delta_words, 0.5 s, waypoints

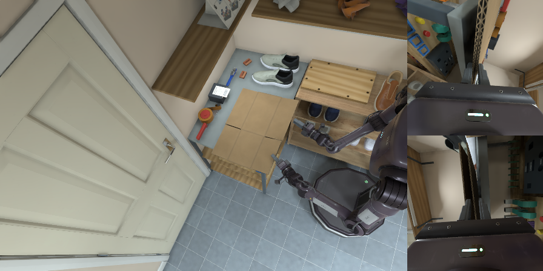R 263 1555 789, -68 0 73, 0 100 0, 18. L 94 1531 544, -47 30 83, -32 -93 15, 13. Base. Camera 2394, -21 88 43, 97 23 0

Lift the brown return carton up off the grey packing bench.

R left 18 away 20 tipaway 0 L right 2 down 5 away 1 tipnear 1 tipright 3 close 13 B501500500
